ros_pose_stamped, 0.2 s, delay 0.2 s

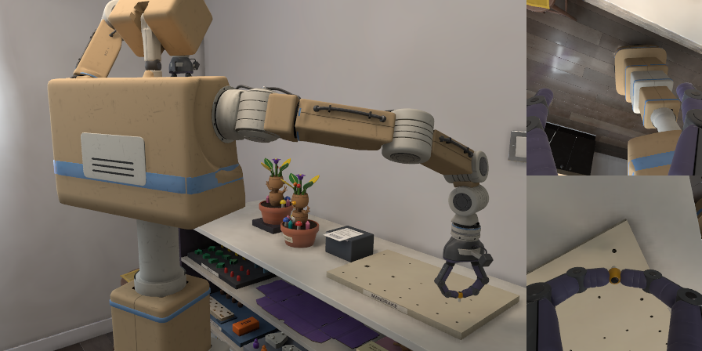R 279 -662 80, 0 0 -100, -60 80 0, 8, tips 0 -12 129, 0 12 130. L 403 244 505, 0 0 -100, 0 -100 0, 126, tips 0 75 146, 0 -74 147. Base. Camera -757 -741 565, 85 49 -20, 50 -87 -1
right_pose: {position: {x: 0.2795, y: -0.6618, z: 0.0802}, orientation: {x: -0.317, y: 0.948, z: -0.002, w: 0.001}}
right_gripper: {position: 0.0079}
right_thumb: {thumb_x: 0.0000, thumb_y: -0.0120, thumb_z: 0.1291}
right_index: {index_x: 0.0000, index_y: 0.0124, index_z: 0.1298}
left_pose: {position: {x: 0.4032, y: 0.2438, z: 0.5053}, orientation: {x: -1.000, y: 0.000, z: 0.001, w: 0.001}}
left_gripper: {position: 0.1261}
left_thumb: {thumb_x: 0.0000, thumb_y: 0.0745, thumb_z: 0.1460}
left_index: {index_x: 0.0000, index_y: -0.0741, index_z: 0.1465}
base: {forward: 0.0000, left: 0.0000, turn_left: 0.000}

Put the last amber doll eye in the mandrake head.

right_pose: {position: {x: 0.2795, y: -0.6616, z: 0.1118}, orientation: {x: -0.318, y: 0.948, z: 0.001, w: -0.001}}
right_gripper: {position: 0.0000}
right_thumb: {thumb_x: 0.0000, thumb_y: 0.0014, thumb_z: 0.1206}
right_index: {index_x: 0.0000, index_y: -0.0091, index_z: 0.1157}
left_pose: {position: {x: 0.4032, y: 0.2438, z: 0.5052}, orientation: {x: -1.000, y: 0.000, z: 0.001, w: 0.000}}
